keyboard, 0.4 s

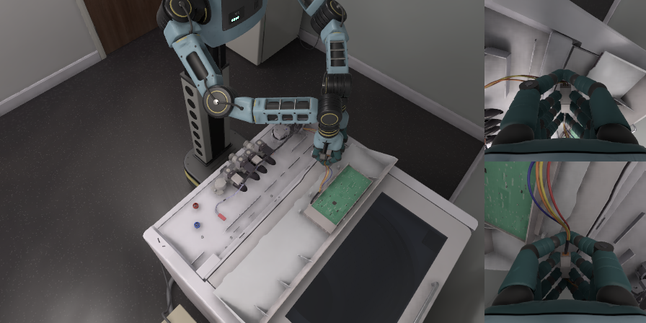R 296 859 563, 21 98 -6, -92 22 32, 0, tips 19 -1 127, 19 7 130, -19 13 131, -19 -12 131. L 319 857 630, 14 97 -18, 92 -20 -35, 0, tips 19 2 131, 19 -7 132, -19 -13 130, -19 14 130. Camera 1902, 2 84 54, 100 -2 0

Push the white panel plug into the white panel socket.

R> a2 f13 w1 thumb 0 -4 4 index 0 5 8 middle 0 4 7 ring 0 -4 6 L> a2 f12 s1 thumb 0 5 5 index 0 -5 8 middle 0 -4 7 ring 0 5 7
